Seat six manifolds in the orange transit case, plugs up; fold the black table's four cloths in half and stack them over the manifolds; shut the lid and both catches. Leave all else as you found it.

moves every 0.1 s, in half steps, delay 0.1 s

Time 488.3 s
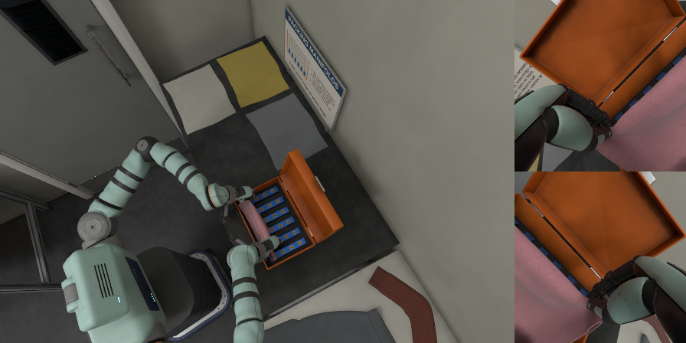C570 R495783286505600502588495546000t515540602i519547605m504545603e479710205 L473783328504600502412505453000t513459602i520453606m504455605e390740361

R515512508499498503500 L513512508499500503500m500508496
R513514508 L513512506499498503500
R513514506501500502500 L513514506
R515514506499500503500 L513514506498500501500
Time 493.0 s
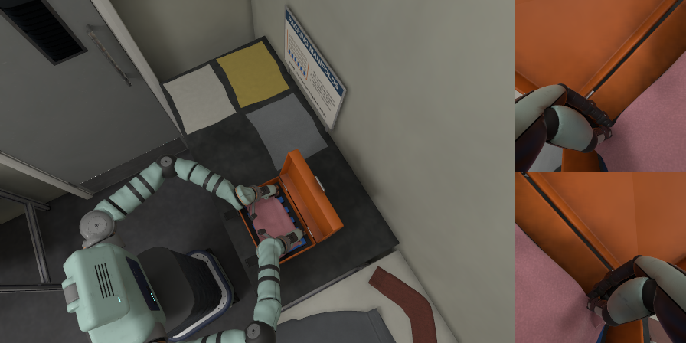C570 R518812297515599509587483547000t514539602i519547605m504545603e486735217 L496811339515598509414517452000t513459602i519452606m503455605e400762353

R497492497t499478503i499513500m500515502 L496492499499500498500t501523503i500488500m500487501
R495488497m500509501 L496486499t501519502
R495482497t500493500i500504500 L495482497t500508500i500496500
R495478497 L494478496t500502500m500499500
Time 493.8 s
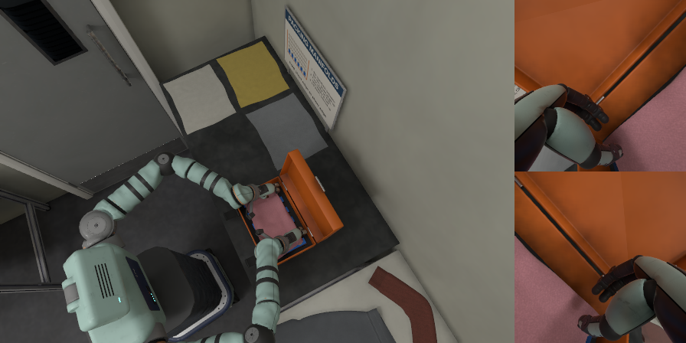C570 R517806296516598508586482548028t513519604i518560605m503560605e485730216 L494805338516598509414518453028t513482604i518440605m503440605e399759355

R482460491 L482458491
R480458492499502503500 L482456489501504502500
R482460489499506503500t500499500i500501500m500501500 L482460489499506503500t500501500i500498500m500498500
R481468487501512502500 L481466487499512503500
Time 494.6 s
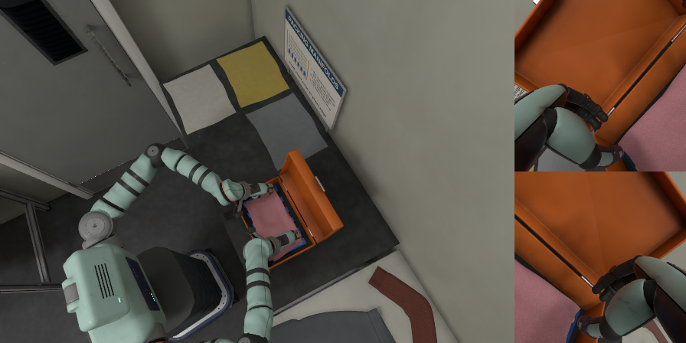C570 R510792292515599507592484535032t513517604i518561605m503562605e482719213 L487791334514599506407516466033t513483604i518438605m503438605e393750359

R480492484499532504500t500497500i500503500m500503500 L482486483500532506500
R480494484501530504500 L482486483500532506500t500504500i500497500m500497500
R479494482501532504500t500497500i500503500m500503500 L480486485500532506500t500503500
R479492482499532504500 L482486485500532506500t500504500i500496500m500496500
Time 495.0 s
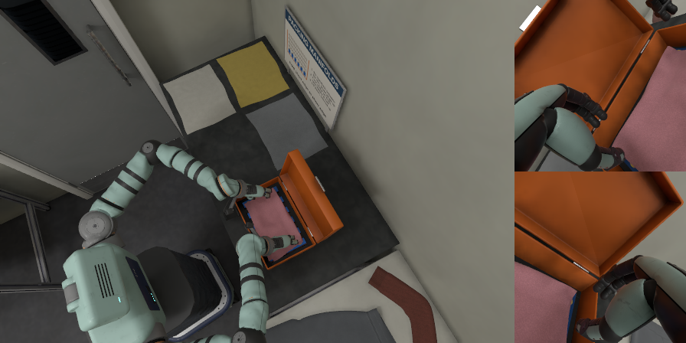C570 R506792288512599504598487512037t513514604i518564605m503565605e480717216 L483789330511599504401511489039t513486604i518435605m503434605e390749362

R482492483499530504500t500497500i500503500m500502500 L482486485498530507500t500502500i500498500m500498500
R482494483499532504500m500502500 L482486485498530507500t500504500i500496500m500496500
R482494483499532504500t500497501i500502501m500502500 L484486482500532506500t500502500i500498500m500498500
R479494482499530504500i500502500m500502500 L484488482500532506500t500505500i500495500m500495500
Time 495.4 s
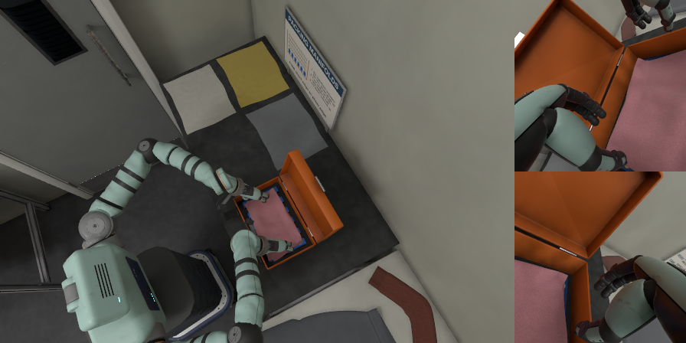C570 R502791284510600502599491488043t513512604i518567605m503567605e478715220 L480786327507600501401506513046t513490604i518431605m503431605e387748363

R481494481502532506500t500498500i500502500m500502500 L482488483500530506500t500502500i500498500m500498500
R481494481502532506500t500498500i500502500m500503500 L484488484499528504500t500505500i500496500m500496500
R481492481499530504500t500498500i500502500 L487488487499524504500t500502500i500498500m500498500
R482492483499530504500t500497500i500503500m500503500 L491490491499516504500t500503500i500497500m500497500
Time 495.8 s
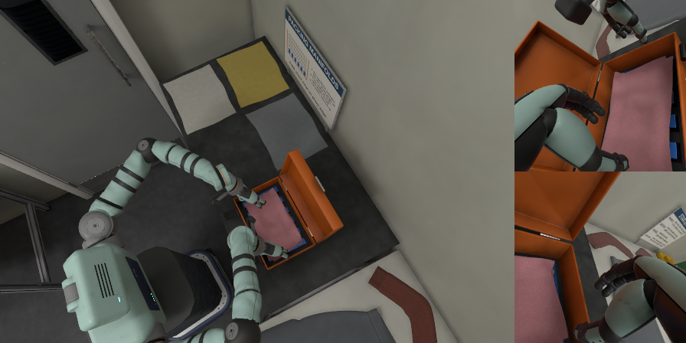C570 R497790281506600501593495464048t512509605i518570605m503570605e477714222 L476784324503600500407502536054t512494604i518427605m503427605e387748363

R482494483499532504500 L494494494499510503500
R481494481499532504500t500497500i500503500m500503500
R481494481499530504500t500497500
R482494483501526504500t500497500i500502500m500502500 L497496497
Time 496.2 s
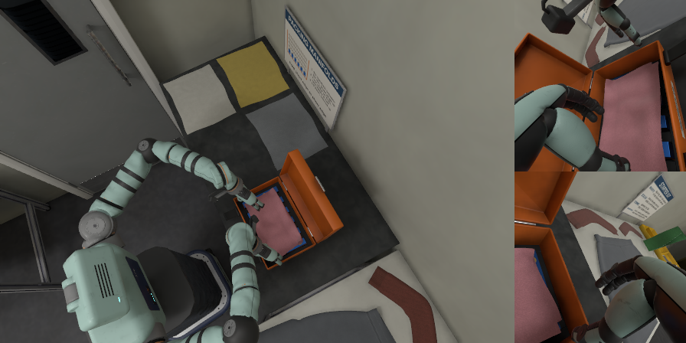C570 R493789277503600500582498443054t512506605i518573605m503573605e476713224 L475784323501600500410501544059t512496604i518425605m503424605e387748363

R485496486501522504500i500502500m500502500
R490496489499518503500
R494496494499510503500
R497496497501504502500
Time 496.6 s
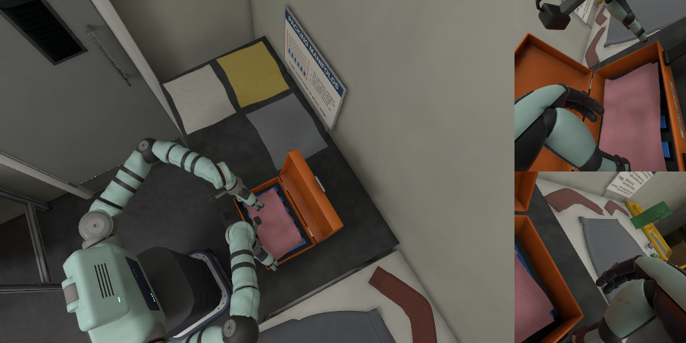C570 R490789274500600500571500429059t512504605i518575605m503575605e476713224 L475783323501600499410501544059t512496604i518424605m503424605e387748363

R497498497
hold
hold
hold
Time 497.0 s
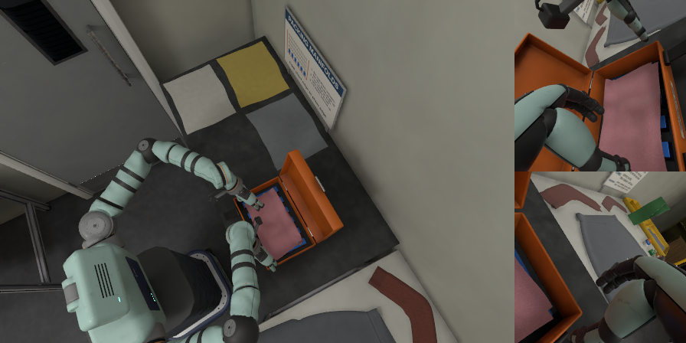C570 R490789274499600500570500428059t512504605i518575605m503576605e476713224 L475783323501600499410501544059t512496604i518424605m503424605e387748363

B502503500
B505511500
B509519499
B513527499
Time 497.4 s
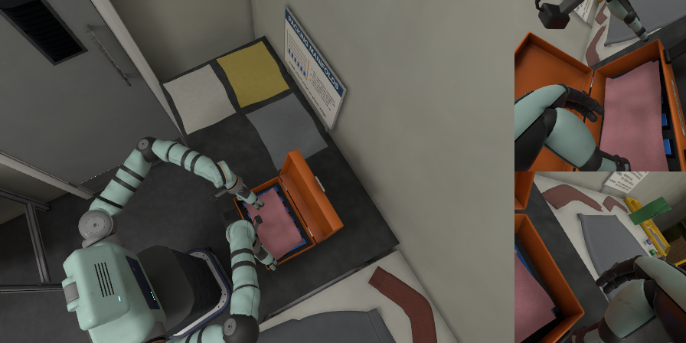C570 R490789276499600500570501428059t512504605i518575605m503576605e476713226 L475783325500600500410500544059t512496604i518424605m503424605e387748365

B516535499
B519541498
B522547498
B524552498
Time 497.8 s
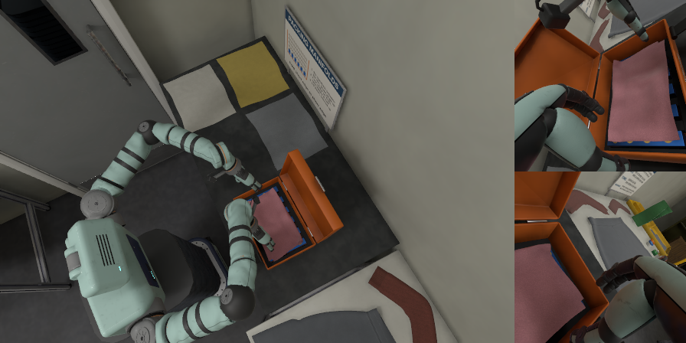C570 R487789294499600500569500428059t512504605i518575605m503576605e473713242 L472784343500600500411501545059t512496604i518424605m503424605e385748381

R498496501 B526556498
B527559498
B528561498
B529562498
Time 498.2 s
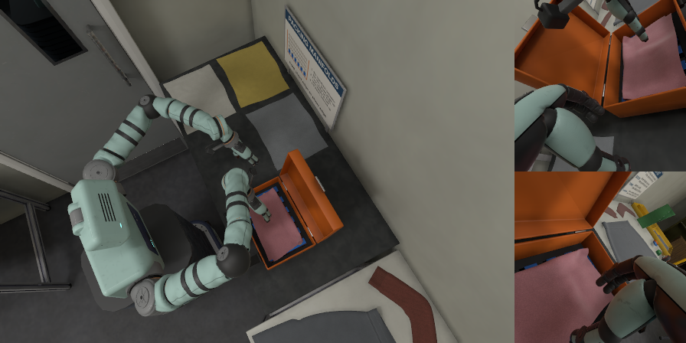C570 R484789321499600500569500427059t512504605i518575605m503576605e470713268 L469784370500600500411501545059t512496604i518424605m503424605e383748408

B529562497
B529561497
B528559498
B526555498
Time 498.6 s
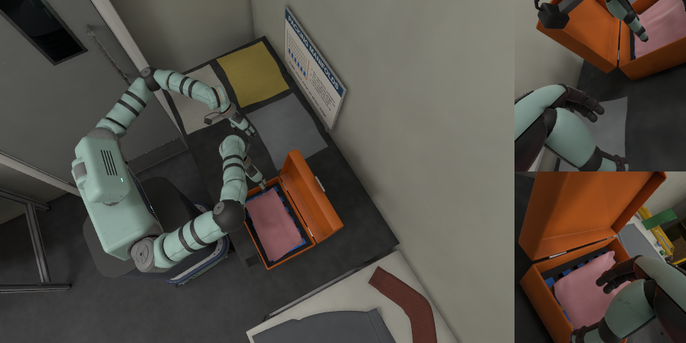C570 R481789350499600500568500427059t512504605i518575605m503576605e466713297 L466783399501600499411501546059t512496604i518424605m503424605e380748438

B524551498
B521546498
B518540499
B516534499
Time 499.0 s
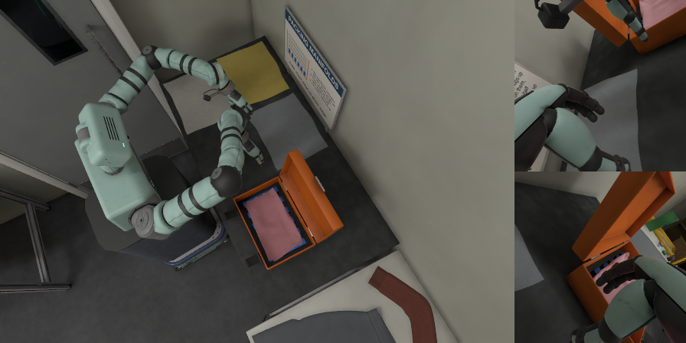C570 R478789374499600500568500426059t512504605i518575605m503576605e463713321 L464784423501600499411501546059t512496604i518424605m503424605e378748463

B512526499
B508519499
B505511499
hold
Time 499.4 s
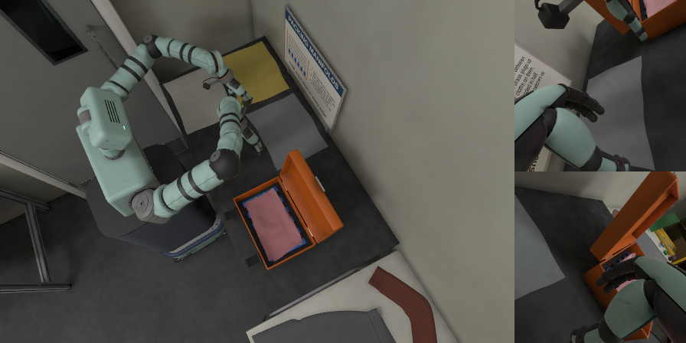C570 R477789385499600500568500426059t512504605i518575605m503576605e462713334 L463784434501600499412501547059t512496604i518424605m503424605e377748476

L500496494
hold
hold
hold
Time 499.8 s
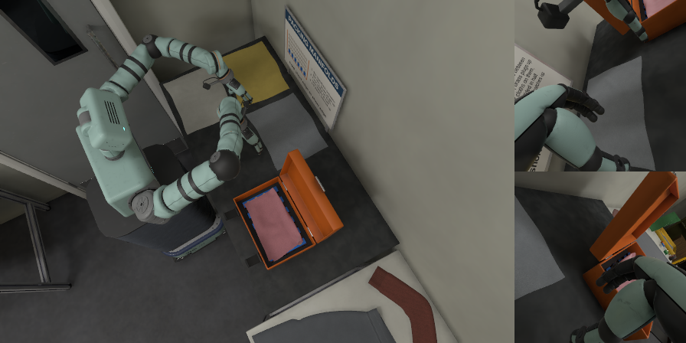C570 R477788384499600500567500426059t512504605i518575605m503576605e461713335 L463783434501600500412501547059t512496604i518424605m503424605e377748477

hold
hold
hold
R500502500500502500500 L502498499
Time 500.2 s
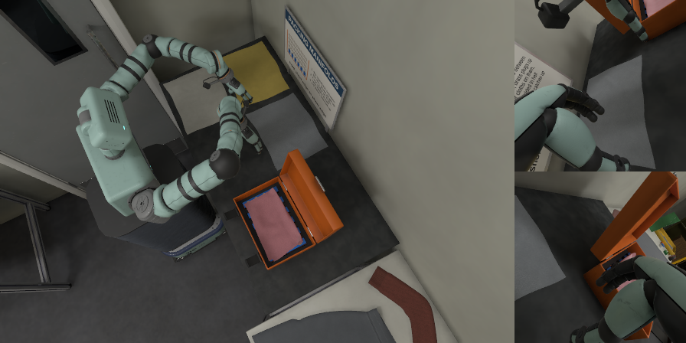C570 R477789385499600500567500426059t512504605i518575605m503576605e461713335 L463784434501600499412501547059t512496604i518424605m503424605e377748477

R504508507500504500500 L504502505500502500500
R510514516500506500500 L509506514500504500500
R512522523500508500500 L515508520500506500500
R516530528502510499500 L521510525500506500500
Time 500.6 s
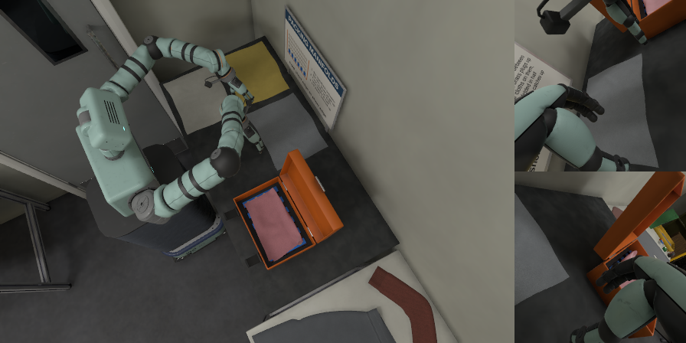C570 R478791388499600499565500424059t512504605i518575605m503576605e461715338 L465785436500600499413501549059t512496604i518424605m503424605e377749476

R519534532501512497500 L524514528502506499500
R520536533501514497500 L524514528502508499500
R520536535502514499500 L522514528500508500500
R520536533502514499500 L523512530502508499500
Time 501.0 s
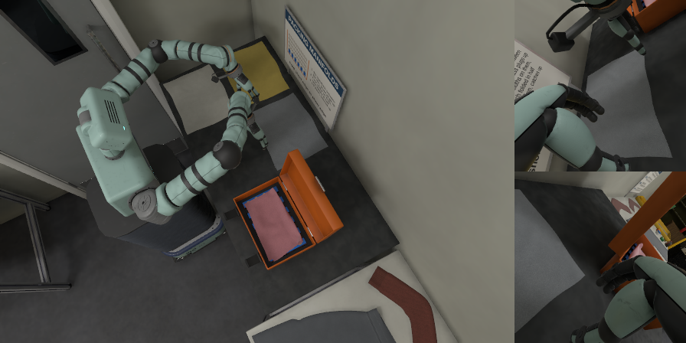C570 R483800395499600500557500418059t512504605i518575605m503576605e461724347 L470788443500600499416500554059t512496604i518424605m503424605e381752474

R520538533501514497500 L524512528502508499500
R520536533501512497500 L524514528502506499500
R519536532502510499500 L524514528502506499500
R515534525502510499500 L521512525501506497500
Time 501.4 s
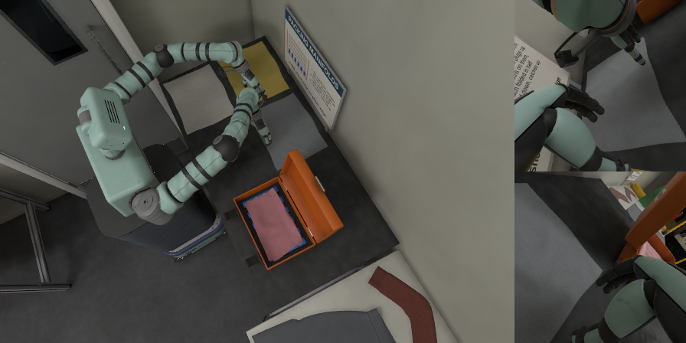C570 R488809404500600500548500412059t512504605i518575605m503576605e458735357 L476792450499600500419500559059t512496604i518424605m503424605e386755471

R511532520501508497500 L515508520501506497500
R508532512 L511504513502504499500
R504530507 L506502506
R503526503
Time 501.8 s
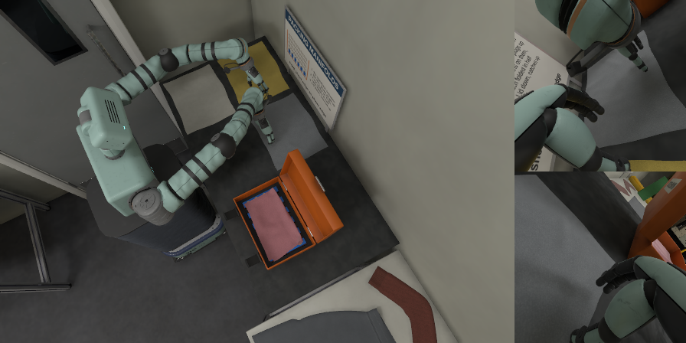C570 R490817408500600500544500410059t512504605i518575605m503576605e453746364 L480795455500600500421500562059t512496604i518424605m503424605e390757467

R503524501 L499496498
R500518500 L497496499500500500500
R499512498
R499508496
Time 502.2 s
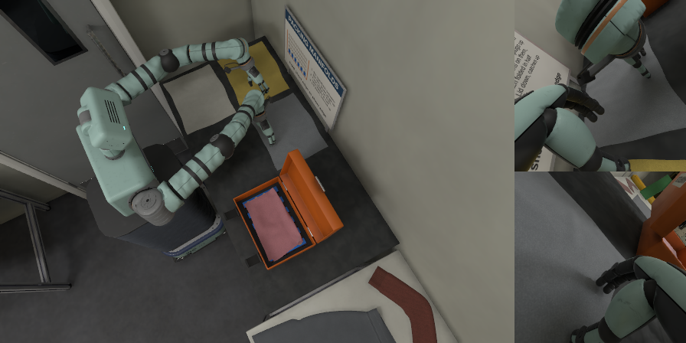C570 R491822409500600500544500410059t512504605i518575605m503576605e451752366 L480795455500600500421500562059t512496604i518424605m503424605e391757466

R497506497
hold
hold
R499500496
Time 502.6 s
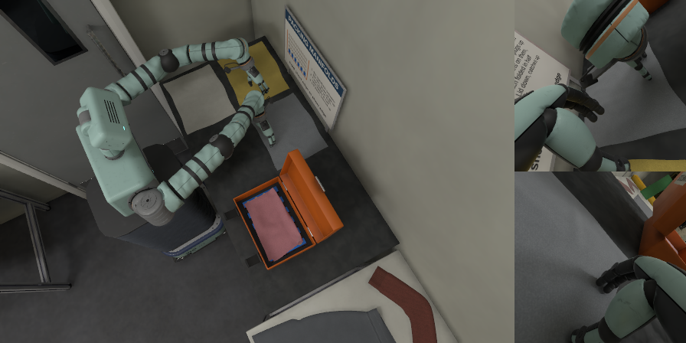C570 R491823409501600500544500410059t512504605i518575605m503576605e450754367 L480795455500600500421500562059t512496604i518424605m503424605e391757466

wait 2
Rt500504500i500497500m501498500
R498502494500500500500t501515499i499490500m501494500
Rt502527497i499482499m501490500
Rt502532494i499480498m500487499
R499502496t502530492i500482496m500485498
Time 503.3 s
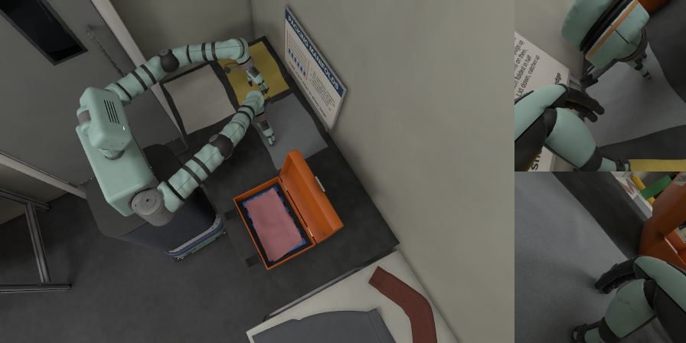C570 R491823409501600500544499410046t513511604i517567605m504573605e450754367 L480795455500600500421500562059t512496604i518424605m503424605e391757466

Rt501514496i500489497m500485498
Rt500499501i500498500m500488499
Rt498478506i501512503m500499501
Rt498476505i501516503m500505502
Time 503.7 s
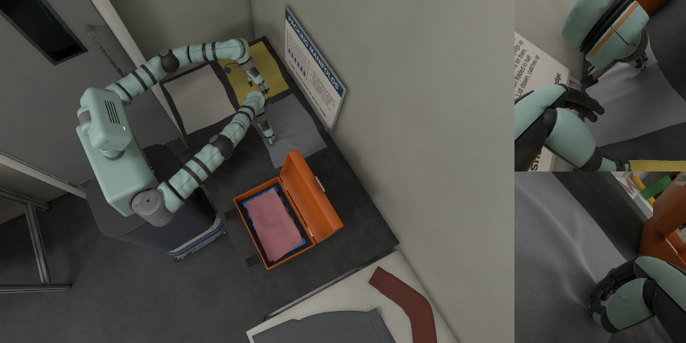C570 R492824409501600499544499410006t514537599i517550602m503561604e450754367 L480795455500600500421500562059t512496604i518424605m503424605e391757466

Rm500506502
Rt500488501i500510501
Rt500490501i500507501m500505502
Rt500490501i500507501m500506502
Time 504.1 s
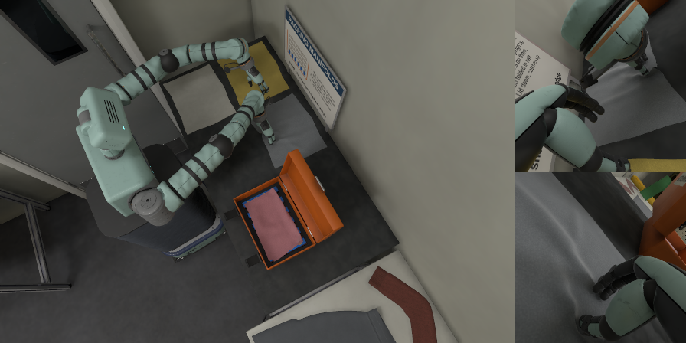C570 R491823409501600500544499410032t513519604i518563605m504563605e449754367 L480795455500600500421500562059t512496604i518424605m503424605e391757466

Rt500490501
Rt500490501m500506501
Rt500491500m500507501
Rt500501500i500499499m499500500
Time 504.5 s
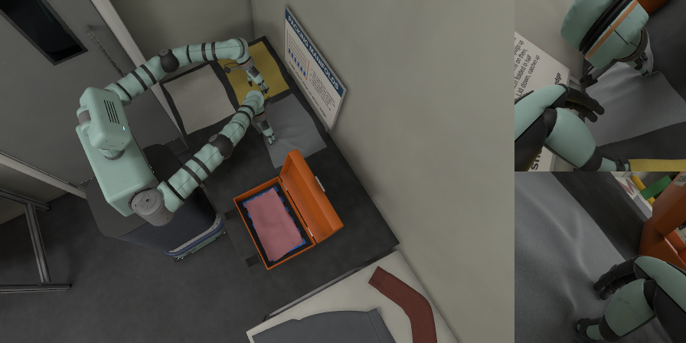C570 R491823409501600500544499410038t513515604i518567606m504564605e449754367 L480795455500600500421500562059t512496604i518424605m503424605e391757466

Rt500510499i500492499m500496499
Rt501520496i499486498m500492499
Rt502529491i499482496m500489497
Rt503527491i499483496m500489498
